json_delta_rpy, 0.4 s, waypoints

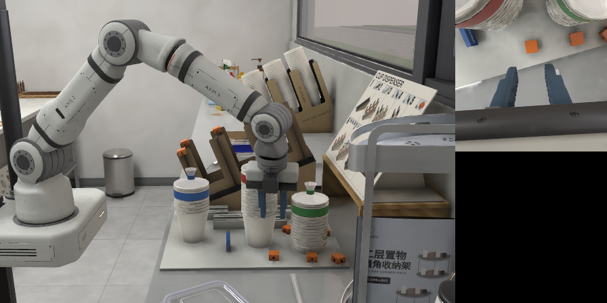R 652 -149 137, 3 21 -98, 99 -16 0, 33. Camera 602 -1214 573, -5 96 -26, 100 5 -1

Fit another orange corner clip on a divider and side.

{"arm": {"position": {"x": 4.9, "y": 22.6, "z": -107.6}, "rotation": {"roll": 0.0, "pitch": 0.2, "yaw": 4.1}}}
